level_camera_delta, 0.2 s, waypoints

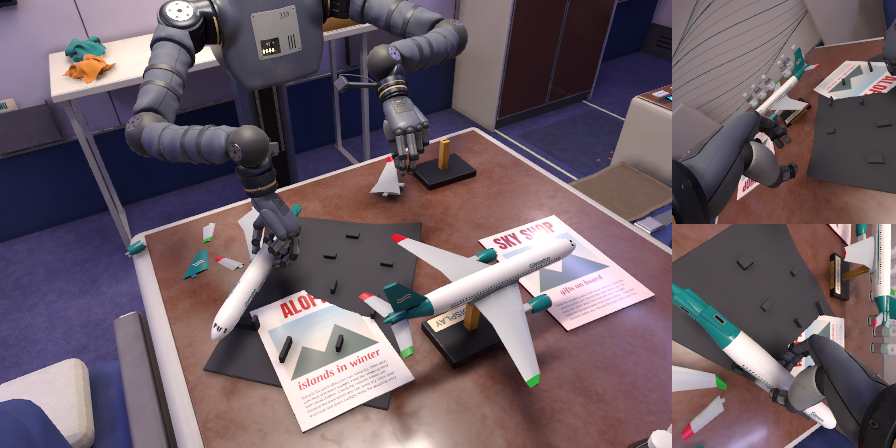R -175 642 720, -45 88 -15, 87 39 -29, 31, tips 16 22 124, 23 69 126, 7 68 125, -10 43 55, -22 42 50. L 101 550 871, 7 97 -25, -26 26 93, 30, tips 15 -24 124, 23 -70 125, 6 -69 125, -10 -40 66, -21 -39 59. Base. Camera 1444, -4 62 78, 100 7 0

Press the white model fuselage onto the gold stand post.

R530500500500500500486t506537487i497477492m499481491r500500500l500500500 L500500500500499500499t500500500i501500500m500500500r500500500l500500501 B500500480
